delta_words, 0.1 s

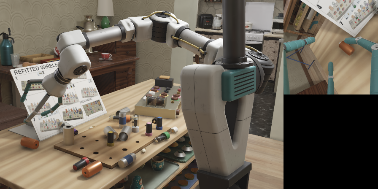R -384 403 1135, -63 71 32, 63 71 -32, 85, tips 0 -52 199, 41 24 199, -41 24 199. Base. Camera 548, 1 28 96, 100 -3 0

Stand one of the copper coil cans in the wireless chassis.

R left 1 down 7 away 1 open 6t500497500i507504500m493504500
